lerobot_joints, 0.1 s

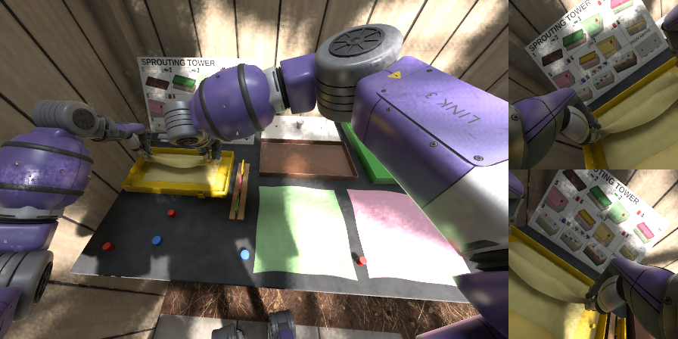R joints 122 6 -111 86 59 -76 106, 566 48 83, -3 1 -100, 96 -28 -3, 0, tips 15 36 126, 21 51 126, 3 50 127, -13 47 122. L joints 69 32 -21 86 41 -79 0, 624 246 84, -2 1 -100, -96 28 2, 0, tips 15 -37 125, 22 -50 125, 4 -48 126, -13 -47 122. Torso joints 407. Base. Camera 169 -16 481, 61 -13 -78, -21 -98 0
{"right_j1.pos": 121.6, "right_j2.pos": 6.2, "right_j3.pos": -111.1, "right_j4.pos": 86.2, "right_j5.pos": 58.7, "right_j6.pos": -75.8, "right_j7.pos": 105.7, "right_grip.pos": 0, "right_thumb_x.pos": 15.0, "right_thumb_y.pos": 36.0, "right_thumb_z.pos": 125.7, "right_index_x.pos": 21.3, "right_index_y.pos": 51.1, "right_index_z.pos": 125.9, "right_middle_x.pos": 2.9, "right_middle_y.pos": 50.0, "right_middle_z.pos": 126.8, "right_ring_x.pos": -12.8, "right_ring_y.pos": 46.8, "right_ring_z.pos": 122.0, "left_j1.pos": 68.7, "left_j2.pos": 31.5, "left_j3.pos": -20.6, "left_j4.pos": 85.6, "left_j5.pos": 41.2, "left_j6.pos": -79.0, "left_j7.pos": 0.3, "left_grip.pos": 0, "left_thumb_x.pos": 14.7, "left_thumb_y.pos": -36.5, "left_thumb_z.pos": 125.2, "left_index_x.pos": 21.7, "left_index_y.pos": -49.8, "left_index_z.pos": 125.5, "left_middle_x.pos": 4.1, "left_middle_y.pos": -47.6, "left_middle_z.pos": 125.8, "left_ring_x.pos": -12.8, "left_ring_y.pos": -46.8, "left_ring_z.pos": 121.9, "t1.pos": 407.1, "forward.pos": 0.0, "left.pos": 0.0, "turn_left.pos": 0.0}

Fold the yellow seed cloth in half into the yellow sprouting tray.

{"right_j1.pos": 121.0, "right_j2.pos": 6.0, "right_j3.pos": -111.1, "right_j4.pos": 86.6, "right_j5.pos": 58.5, "right_j6.pos": -76.0, "right_j7.pos": 106.5, "right_grip.pos": 0, "right_thumb_x.pos": 16.1, "right_thumb_y.pos": 51.8, "right_thumb_z.pos": 120.8, "right_index_x.pos": 20.3, "right_index_y.pos": 42.6, "right_index_z.pos": 122.9, "right_middle_x.pos": 4.0, "right_middle_y.pos": 43.9, "right_middle_z.pos": 123.7, "right_ring_x.pos": -12.8, "right_ring_y.pos": 46.7, "right_ring_z.pos": 122.0, "left_j1.pos": 67.6, "left_j2.pos": 32.0, "left_j3.pos": -20.5, "left_j4.pos": 86.4, "left_j5.pos": 41.4, "left_j6.pos": -79.4, "left_j7.pos": 0.6, "left_grip.pos": 0, "left_thumb_x.pos": 15.8, "left_thumb_y.pos": -51.2, "left_thumb_z.pos": 120.4, "left_index_x.pos": 20.8, "left_index_y.pos": -43.9, "left_index_z.pos": 123.1, "left_middle_x.pos": 4.5, "left_middle_y.pos": -43.5, "left_middle_z.pos": 123.8, "left_ring_x.pos": -12.8, "left_ring_y.pos": -46.7, "left_ring_z.pos": 121.9, "t1.pos": 407.1, "forward.pos": 0.0, "left.pos": 0.0, "turn_left.pos": 0.0}
